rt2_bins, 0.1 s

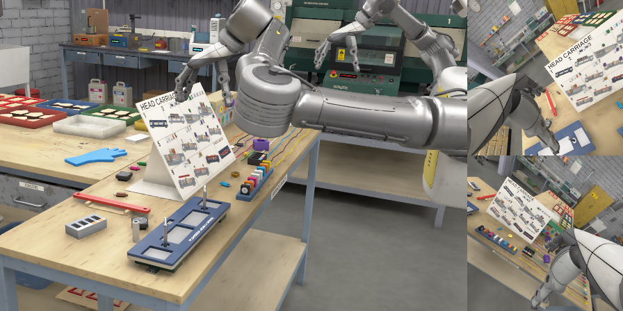R 413 -382 360, 0 0 -100, 100 0 0, 104, tips 9 -10 133, 25 112 135, 7 113 135, -11 113 131. L 668 94 311, 0 0 -100, -100 0 0, 104, tips 9 10 133, 25 -112 135, 6 -113 135, -11 -113 131. Base. Camera 236 1180 551, 29 -90 -31, -94 -32 5

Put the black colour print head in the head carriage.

0 128 128 128 128 128 128 0 128 128 128 128 128 128 128 128 128 128 128 128 128 128 128 128 128 128 0 128 128 128 127 128 128 128 130 128 128 128 128 128 128 128
